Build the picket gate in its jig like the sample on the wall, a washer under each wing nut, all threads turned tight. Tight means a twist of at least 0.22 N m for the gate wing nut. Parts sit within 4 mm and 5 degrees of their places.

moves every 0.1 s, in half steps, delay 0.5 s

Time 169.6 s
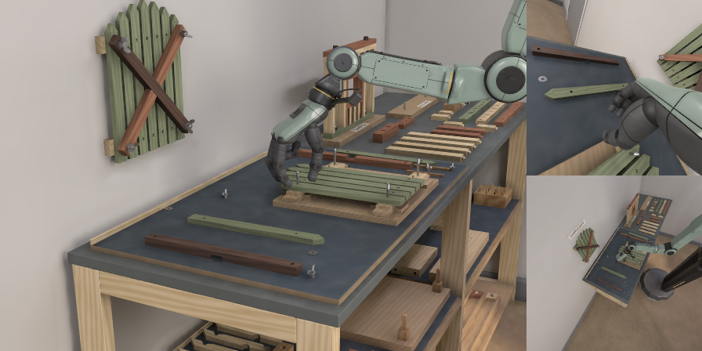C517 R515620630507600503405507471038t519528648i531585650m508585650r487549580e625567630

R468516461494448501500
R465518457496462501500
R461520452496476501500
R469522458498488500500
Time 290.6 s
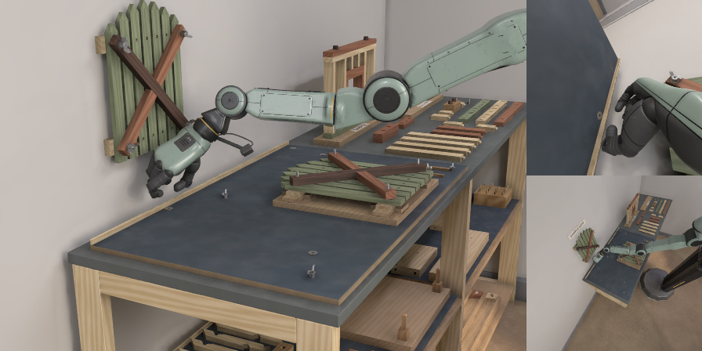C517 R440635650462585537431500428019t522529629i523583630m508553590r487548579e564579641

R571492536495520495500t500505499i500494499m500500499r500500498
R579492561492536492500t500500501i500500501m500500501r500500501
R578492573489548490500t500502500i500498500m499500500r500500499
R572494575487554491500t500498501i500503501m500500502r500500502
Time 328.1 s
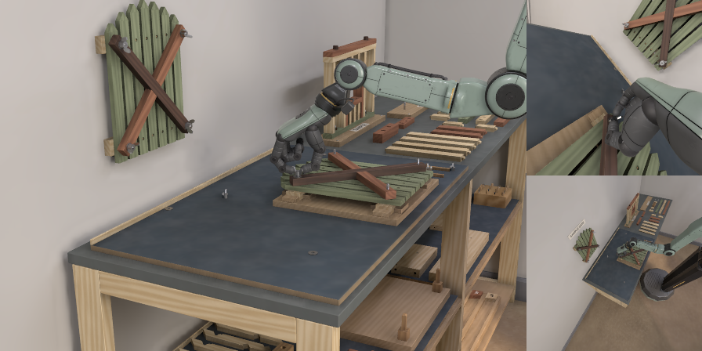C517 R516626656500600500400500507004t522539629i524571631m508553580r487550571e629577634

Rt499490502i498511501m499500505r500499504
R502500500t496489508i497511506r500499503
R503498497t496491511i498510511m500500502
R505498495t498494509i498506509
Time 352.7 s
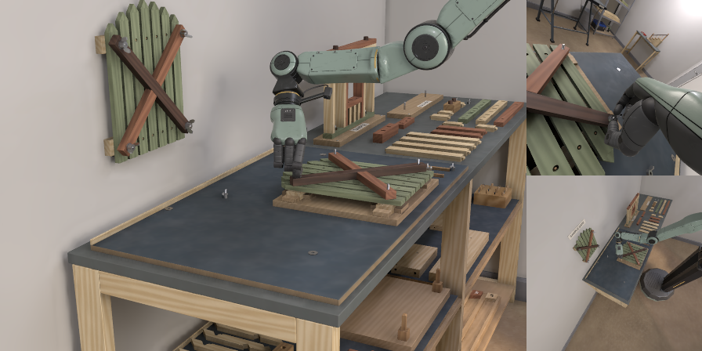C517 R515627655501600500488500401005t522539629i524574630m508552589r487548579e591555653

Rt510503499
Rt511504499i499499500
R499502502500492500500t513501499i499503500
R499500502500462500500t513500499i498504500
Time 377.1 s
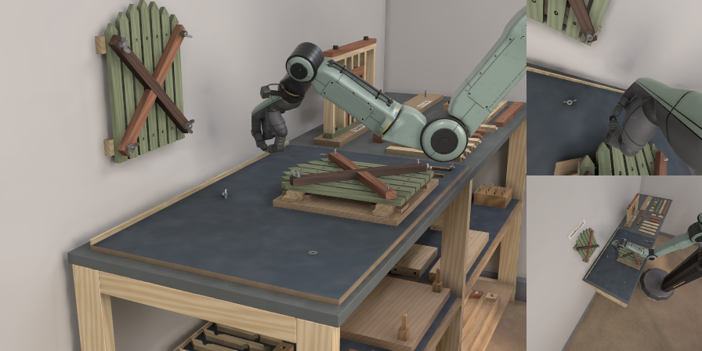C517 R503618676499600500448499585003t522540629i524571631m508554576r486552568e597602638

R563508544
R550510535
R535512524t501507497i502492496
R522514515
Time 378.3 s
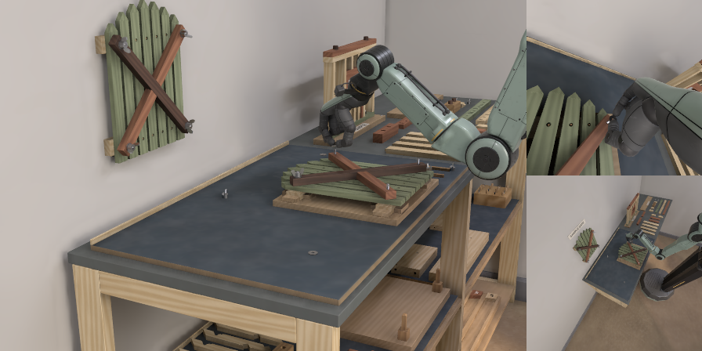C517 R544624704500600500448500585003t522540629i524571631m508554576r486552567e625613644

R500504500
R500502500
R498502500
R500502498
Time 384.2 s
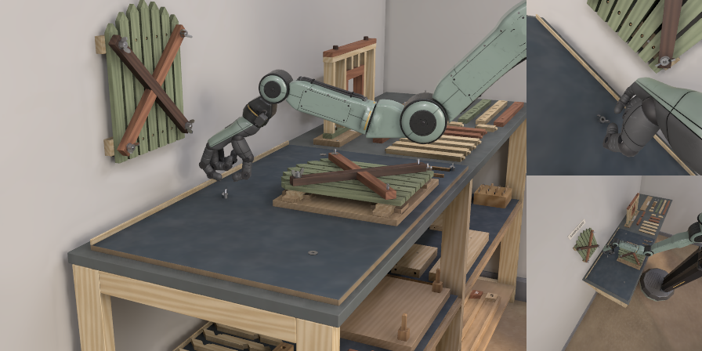C517 R474635669501600500404501527012t522534629i523578631m508552589r486548580e586592644

R499508496500494500500t500502500i500499500
R498514490500488500500t500501499i500497499
R498520490500486502500t500500499i500499500
R498524492500488502500t500500499i500499499
R499526494i500501500
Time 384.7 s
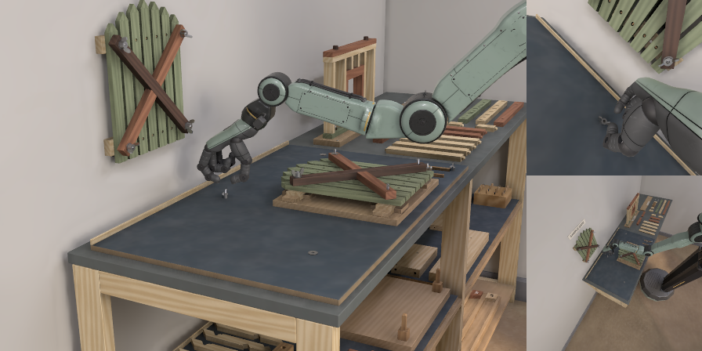C517 R474636669500600500404500527012t522534629i523578631m508552589r486548580e586592644

R500524498500498500500t500501500
R500520498
R500514500
R500508500
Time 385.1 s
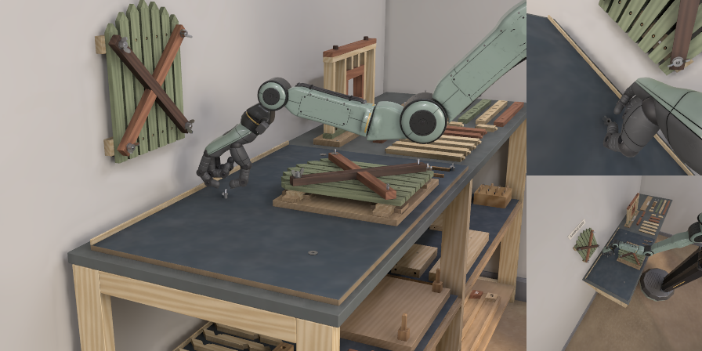C517 R473639668500600500402500519010t522535629i523577630m508552589r486548580e586592644

hold
Ri500500501
hold
Rt500501500i500499501
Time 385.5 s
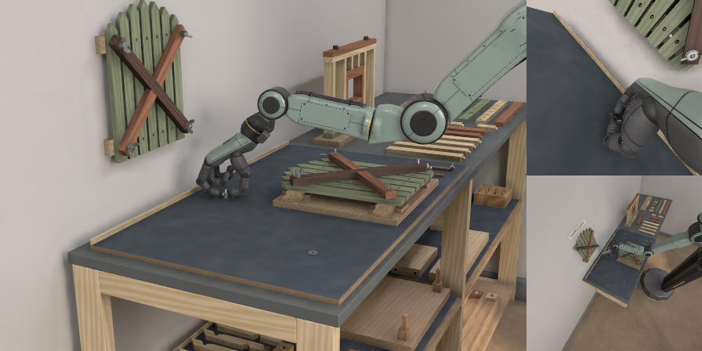C517 R473644667500600500401500517010t522535628i523577630m508552589r486548580e586592644

Rt500504500i500496500
hold
Rt500504500i500495500
Ri500496501
Ri500496501
Rt500501500i500496500
Rt500499500i500499500
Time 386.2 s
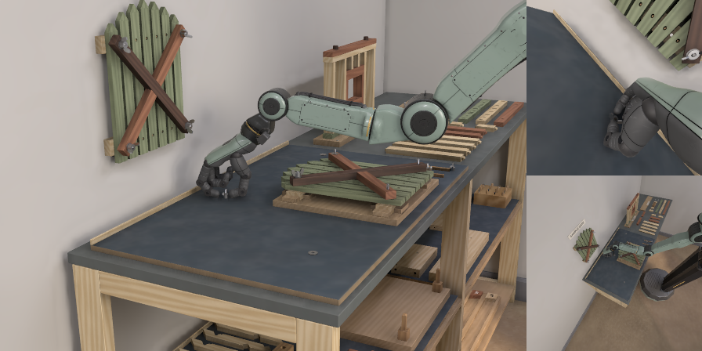C517 R473644667499600500401499517007t522538629i524575630m508552589r486548580e587592644

Rt500501499i500498499m500500498r500500498
Rm500500496r500500496
Rt501503499i501497499
Rm500500496r500500496
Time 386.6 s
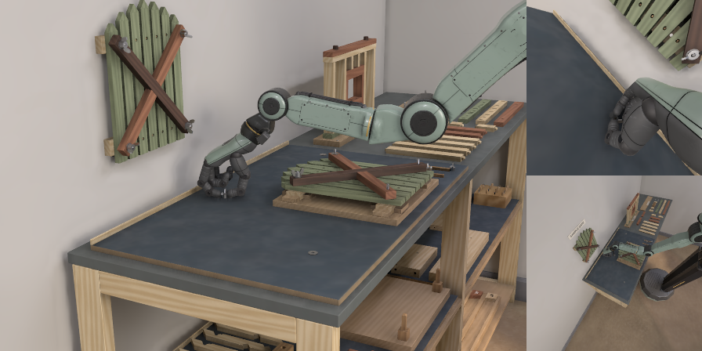C517 R473644667499600500401499517003t522540629i524572631m508552589r486548580e587592644

Rm500500496r500500497
Rt500502499m500500496r500501497
Rr500501498
Rm500501498r500501498
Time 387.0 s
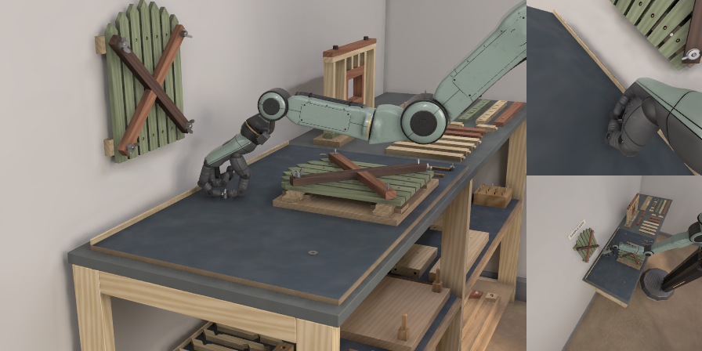C517 R473644667499600500401499517003t522540628i524571630m508552586r486548577e587592644

R500496500e498492500
R500484500e498480500
R500468500e498468500
R500456500t500501500m500499501e498460500
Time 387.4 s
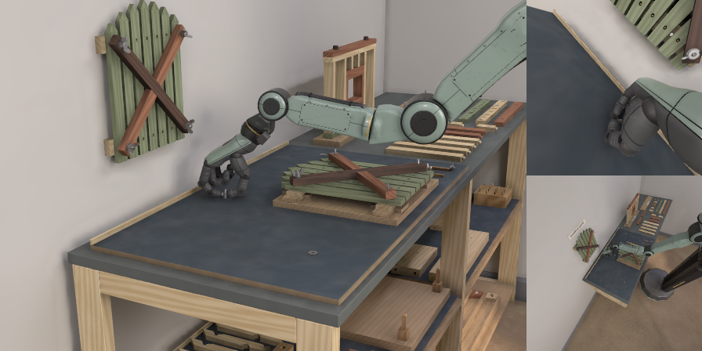C517 R473644667500600500401499517002t523541628i525571630m508552582r486549573e587592644

R500448500r500500501e498456500
R500446500e498456500
R500454500t500502499m500500501e498456500
R500458500e498456500
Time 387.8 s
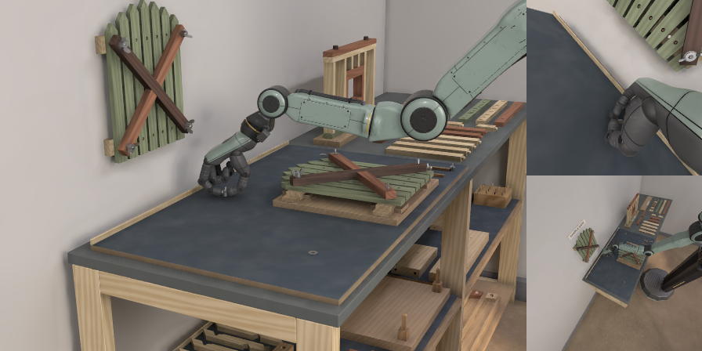C517 R473642667500600500401500517002t523541628i525571630m508553580r486550571e587591644

R500458500e498456500
R500458500e498456500
R502456500e500456500
R500454500e500456500
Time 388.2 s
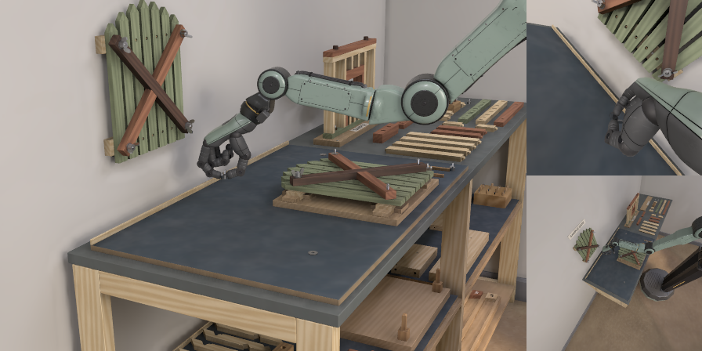C517 R473631667500600500401500517002t522540629i525570630m508552581r486550572e586581644

R500456500e498456500
R500460500e498456500
R500458500e498456500
R500458500e498456500
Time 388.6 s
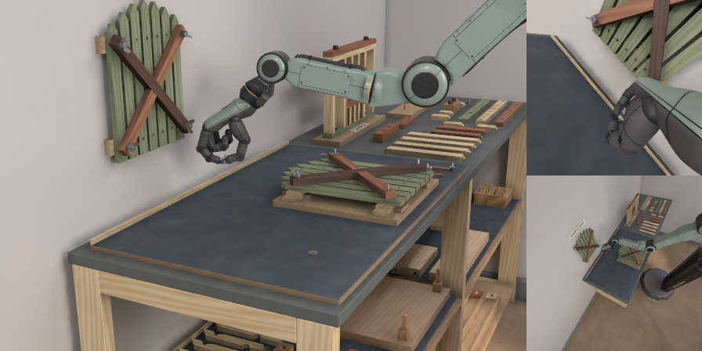C517 R473622667500600500401500517002t522540628i525570630m508553582r486550572e586572644

R500466500e500458500
R502480500e500468500
Re500488500
hold
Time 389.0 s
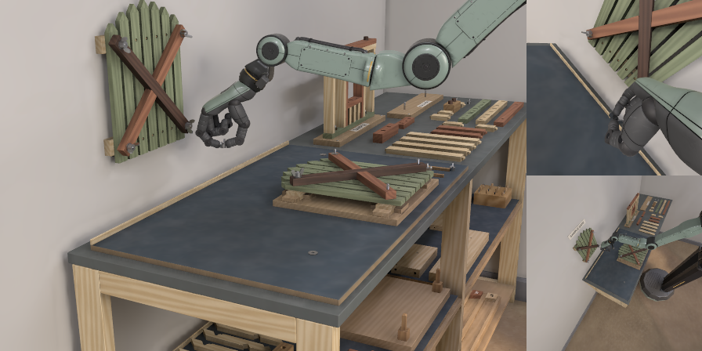C517 R473612667500600500401500517002t522540628i525570630m508553582r486550572e586562644

hold
hold
hold
R510500506
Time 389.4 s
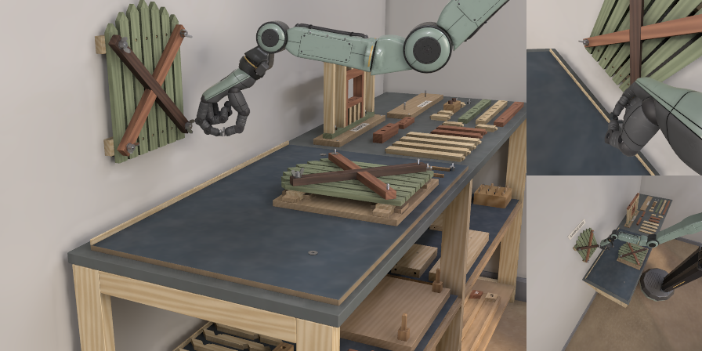C517 R473606667500600500401500517002t522540628i525570630m508553582r486550572e587553644

R521502511500498500500
R535508518500492500500
R548510525500484500500
R557512531500468498500
R560514533498454499500
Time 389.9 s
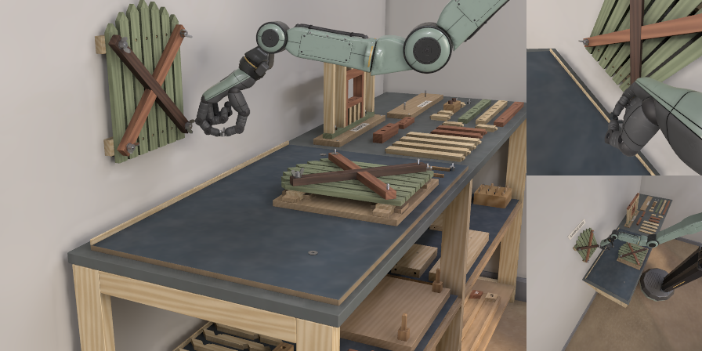C517 R473606667500600500401500517002t522540628i525570630m508553582r486550572e587553644

R560514534498446500500
R560512534500442500500
R560514533500442498500t501503499
R557514531500442498500
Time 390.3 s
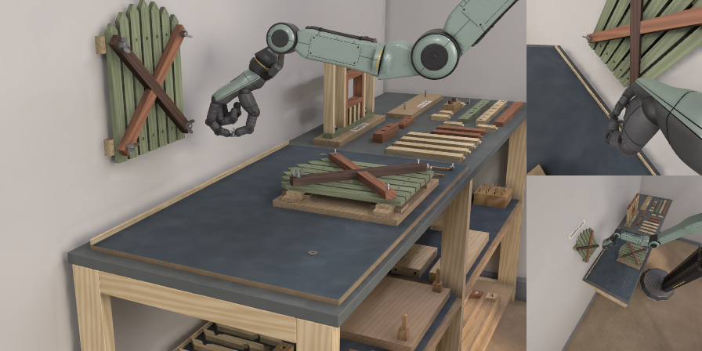C517 R480607671500600501401500511002t522540628i525570630m508553582r486550572e593558646

R557512531500442498500i500497499m500500499
R555510532498442499500r500501499
R555512532498442499500
R553512530500442498500
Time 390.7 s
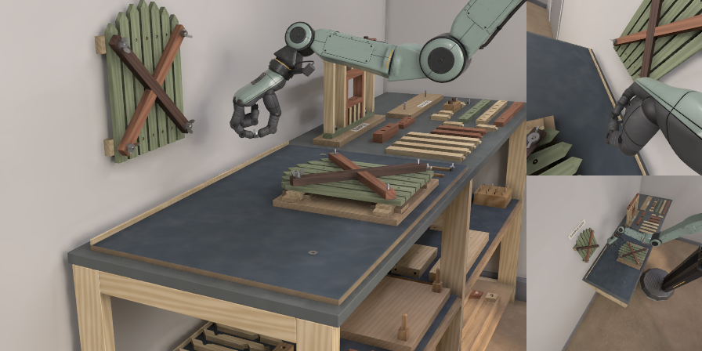C517 R493610678499600501404499472002t522540628i525570630m508553582r486550572e599560653

R555512530500442498500
R557510531500442498500
R559512531501442498500
R562512532501442498500
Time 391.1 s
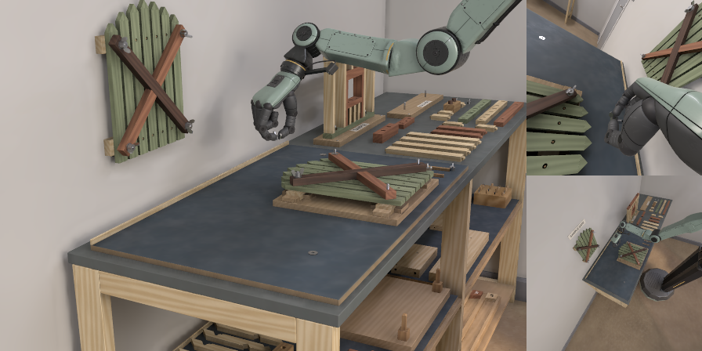C517 R506613685499600500425500434002t523541628i524570630m508553581r486550572e598556662

R565512535499444496500
R567514537499446496500
R562516532501462498500
R552516528501480498500
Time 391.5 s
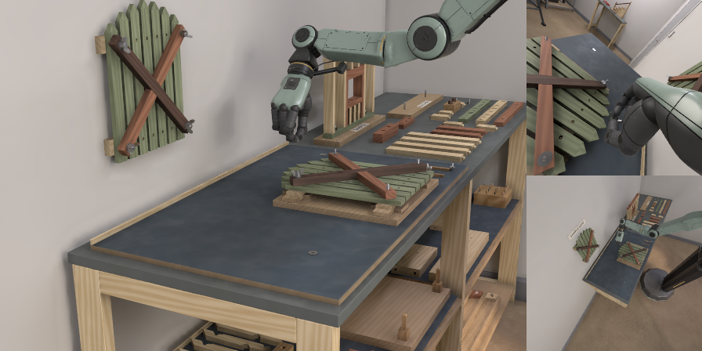C517 R518616691499600500460499408002t523541628i524570630m508553581r486551571e595549670

R540518521501490498500
R526516512
R512512505
hold
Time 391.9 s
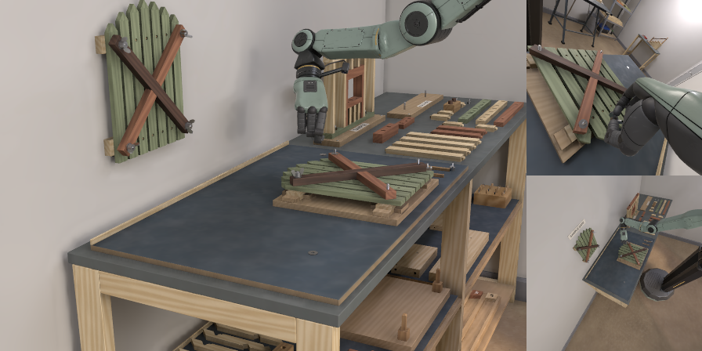C517 R532619699499600499501499400002t523541628i524570630m508553581r486551571e592542677

R500500500
hold
hold
R502502500
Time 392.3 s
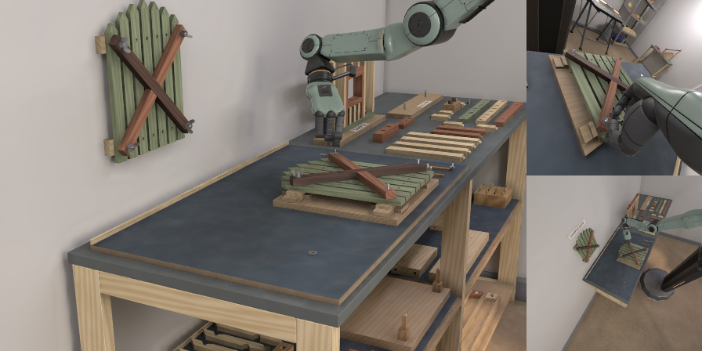C517 R541623703499600500511500401002t523541628i524570630m508553581r486551571e595544678

R503506497
R501506498
R500504500
R500502500
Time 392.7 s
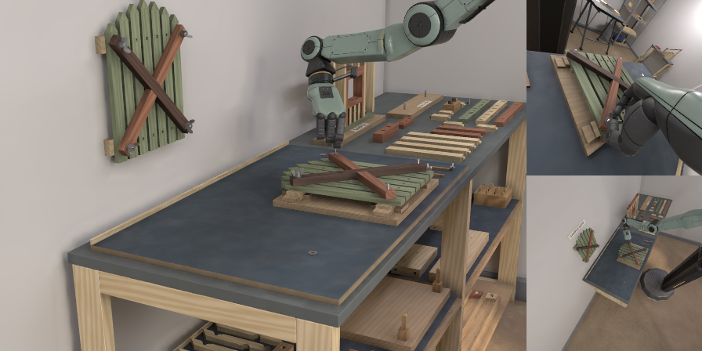C517 R541624704500600500511500401002t523541628i524570630m508553581r486551571e595544678

R498502500
R500502498
hold
R502500500
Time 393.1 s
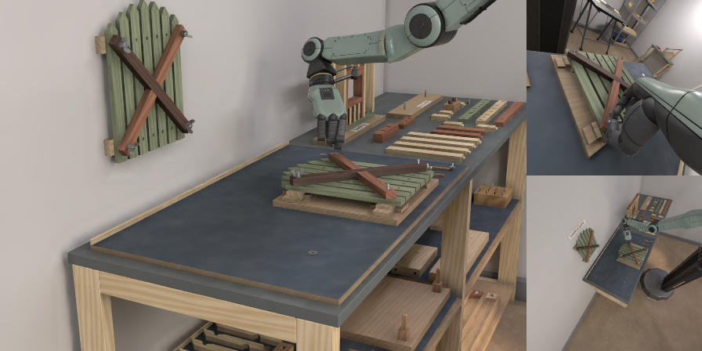C517 R542625703500600500511500401002t523541628i524570630m508553581r486551571e595544678

R502500501
hold
R499502502
R498502500
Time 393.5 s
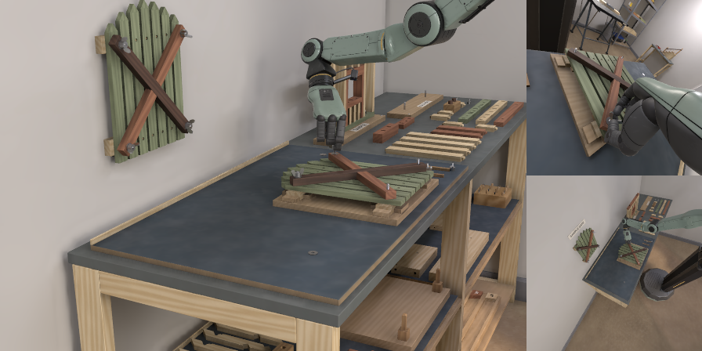C517 R542625703500600500511500401002t523541628i524570630m508553581r486551571e595544678

R500504498
hold
hold
hold
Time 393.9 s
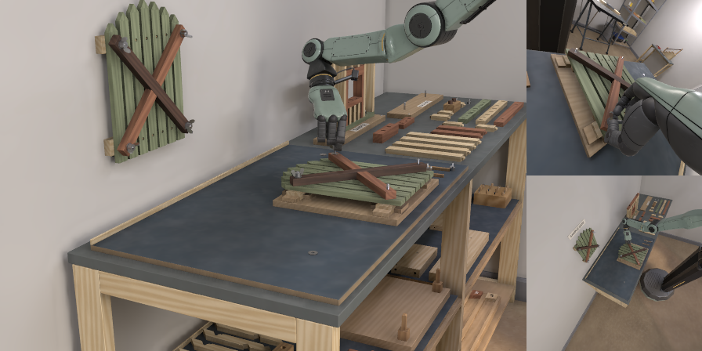C517 R542625703500600500511500401002t523541628i524570630m508553581r486551571e595544678

R500502500
R500506500
R500506500
R500504500500506500500
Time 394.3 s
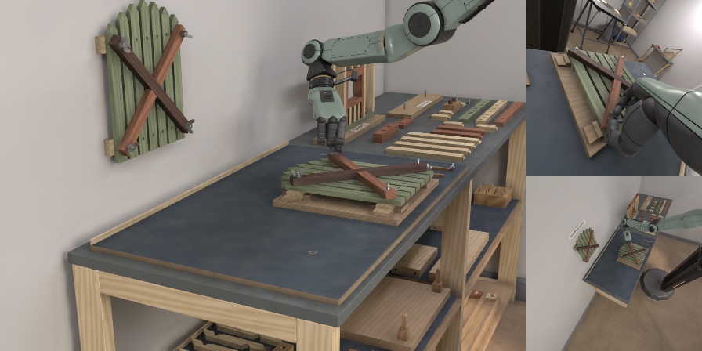C517 R542626703500600500511500401002t523541628i524570630m508553581r486551571e595544679

R500502500500528500500
R500500502500552500500
R500500502500566500500
R500502502500574500500
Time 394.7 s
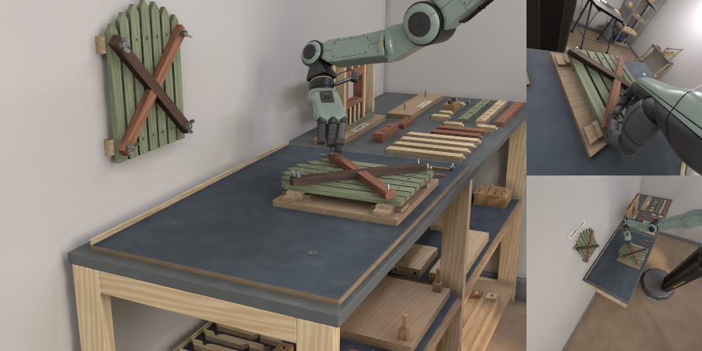C517 R542627703500600500511500401002t523541628i524570630m508553581r486551571e594543679

R499502502500578502500
R500502502500582502500
R502502501500584502500
R502500501500586502500
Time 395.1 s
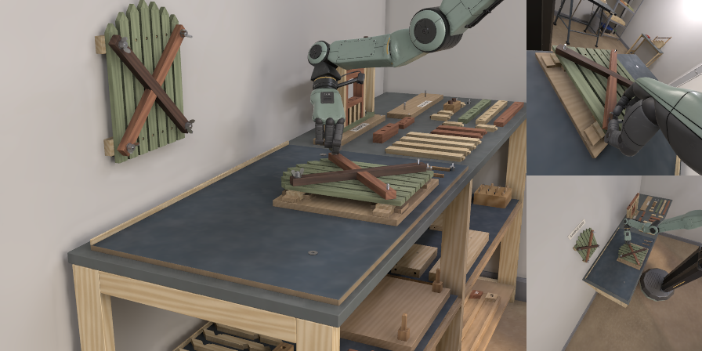C517 R542627703500600500490500400002t523541628i524570630m508553581r486551571e600549677

R502500500500586502500
R502502500500582502500
R502502500500576500500
R502502500500572500500
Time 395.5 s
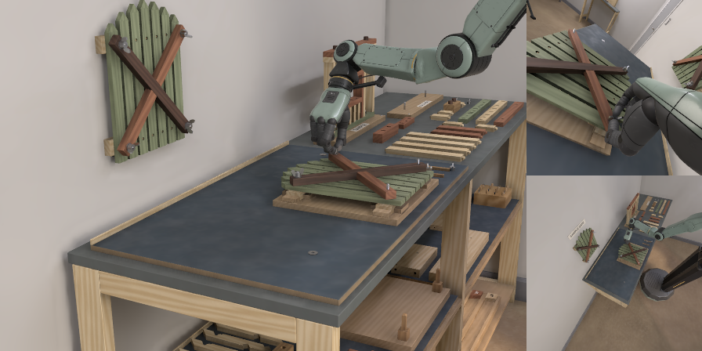C517 R542627704501600500437501422001t523541628i524570630m508553581r486551571e615563668

R502502500500568502500
R502500500502546501500
R500500500502520501500
hold
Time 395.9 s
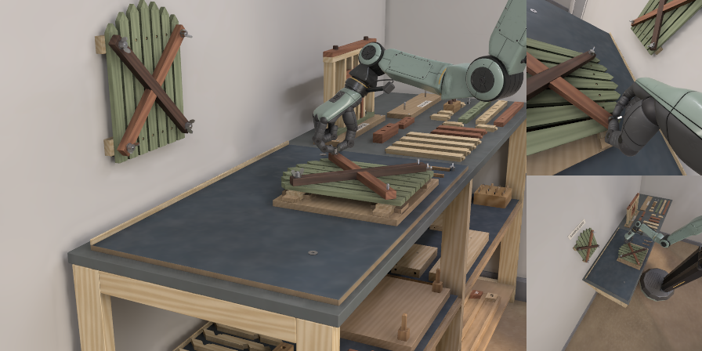C517 R542627704500600500403500474001t522541628i524570630m508553581r486551571e628573654

hold
R500500500t500501500i500498500
R500498500i500499500
R500496498t500499500i500501500
